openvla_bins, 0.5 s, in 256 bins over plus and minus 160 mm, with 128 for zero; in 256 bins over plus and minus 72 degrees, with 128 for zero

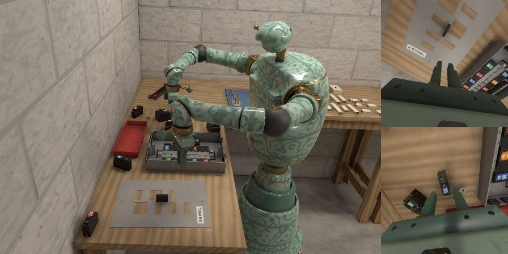R -91 -72 1625, -4 88 47, 7 47 -88, 39. L -32 125 1141, -4 89 46, -36 -45 82, 15. Base. Camera 1661, 4 -88 -47

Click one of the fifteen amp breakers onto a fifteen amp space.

126 156 143 128 127 129 100 128 128 128 128 128 128 34 128 128 128
